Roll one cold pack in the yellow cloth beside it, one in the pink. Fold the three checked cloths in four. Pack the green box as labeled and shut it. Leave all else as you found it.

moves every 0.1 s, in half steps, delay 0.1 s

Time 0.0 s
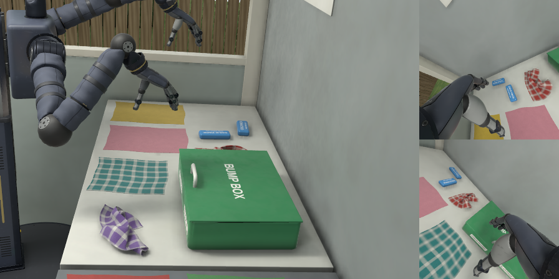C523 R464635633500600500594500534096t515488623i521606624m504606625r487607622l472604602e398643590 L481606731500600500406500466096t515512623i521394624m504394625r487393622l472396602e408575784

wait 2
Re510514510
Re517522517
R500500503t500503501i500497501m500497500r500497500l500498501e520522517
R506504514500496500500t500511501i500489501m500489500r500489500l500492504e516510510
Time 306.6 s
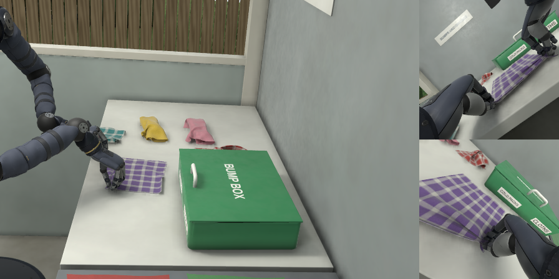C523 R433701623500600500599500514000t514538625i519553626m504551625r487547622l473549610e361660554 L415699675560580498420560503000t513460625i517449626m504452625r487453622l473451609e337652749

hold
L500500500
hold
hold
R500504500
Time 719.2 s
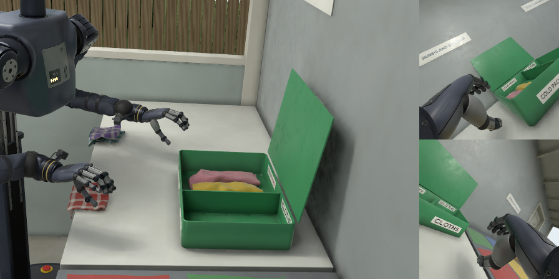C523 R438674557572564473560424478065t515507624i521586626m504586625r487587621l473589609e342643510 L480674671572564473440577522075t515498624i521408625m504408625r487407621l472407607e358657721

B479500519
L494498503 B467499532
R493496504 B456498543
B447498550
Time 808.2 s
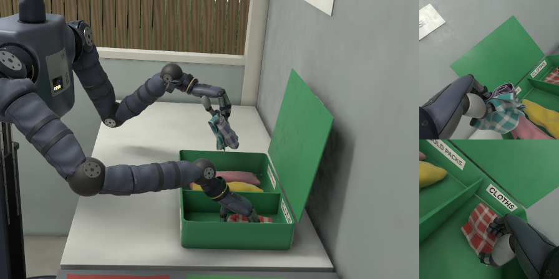C523 R533700567505600501599495509049t515515624i521578625m504579626r488579622l472581609e435644526 L519646647548587487416550523003t516467626i522448626m503449626r487451622l472451610e423667691

Rt501499501
hold
R499506499
Rt499500500
hold
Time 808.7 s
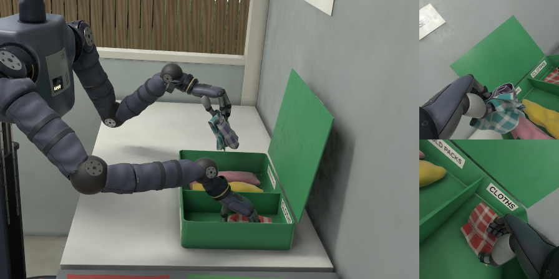C523 R533700567503600500600497508049t516515625i521578625m504579625r488579622l472581609e436644527 L519646647548587487416550522003t516467626i522448626m503449626r487451622l472451610e423667691

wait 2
Rt499501500i500499500m500499500r500499500
R496506499t500509500i500491500m500491500r500491500l500492500
Rt500504499i500499500m500499500r500494500l500494500
R493506499t500511498i500495499m500497499r500494500l501494500
R492506497t501517497i500492499m500496499r500496500l501495500
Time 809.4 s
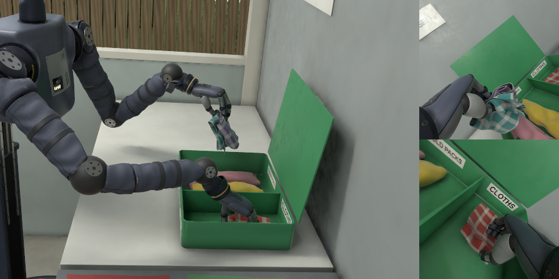C523 R532700567503600500600497508040t515519624i521574625m504575625r488573622l472575610e436644527 L519646647548587487416550522003t516467626i522448626m503449626r487451622l472451610e423667691

R492506497t501517497
R492504497500500500500i500492499m500495500r500497500
R492504497t500508498i500493499m500495500r500495500l500496500
R492504497500500500500t500505499i500494499m500495500r500495500l500495500
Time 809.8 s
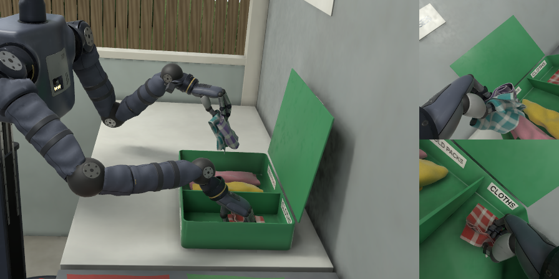C523 R531700567503600500600497509015t516537621i521565624m504569624r488568622l473570610e435645525 L519646647548587487416550523003t516467626i522448626m503449626r487451622l472451610e423667691

Rt500504499i500495499m500496500r500495500
R496504499t500504499i500496499m500496500r500496500l500496500
Rt500501500i500498500r500497500l500497500
Rt500498501i500500501m500499500
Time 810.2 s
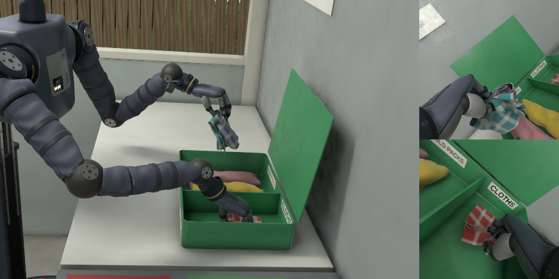C523 R530701567504600500600496509009t516539621i521562623m504565624r488563622l473565610e434645525 L519646647548587487416550523003t516467626i522448626m503449626r487451622l472451610e423667691

Rt500496502m500500501r500498500l500498500
Rt499495502r500498500l500498500
Rt499496502i500501501r500498500
Rt499497501r500498500l500498500
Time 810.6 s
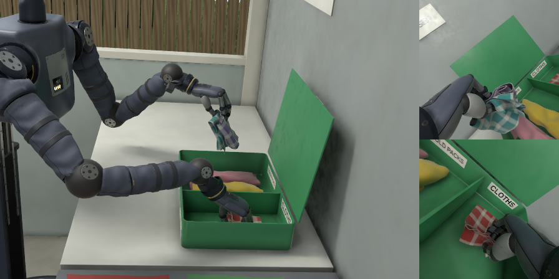C523 R530700567504600500600496509013t516535623i521562624m504564624r488561622l473563610e434645525 L519646647548587487416550523003t516467626i522448626m503449626r487451622l472451610e423667691

Rt500498501m500500501r500498500
Rm500499500r500498500l500498500
hold
Rt500499500m500499500r500499500
hold
hold
hold
hold
hold
hold
hold
hold
hold
Rt500499500
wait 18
Rt500499501i500502501m500501501r500501500l500501500
R501506499t500493501i500507501m500506501r499508501l499508501
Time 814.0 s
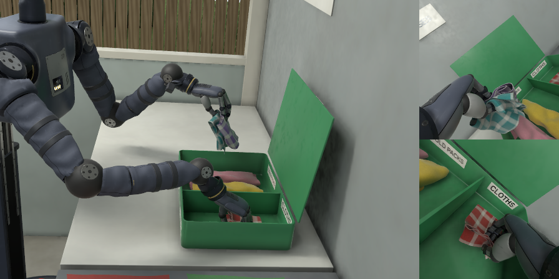C523 R530700567504600500600496509016t515532624i521561625m504563625r488558622l472560610e434645525 L519646647548587487416550523003t516467626i522448626m503449626r487451622l472451610e423667691

R504506499t500486501i500515501m500513501r500513500l499516501
R506506500t500483500i500517500m500516500r500516500l500519500
R508506500t500485500i500516500m500514500l500514499
R508506500500500503500t500488499i500511499m500510500r500510499l501508499
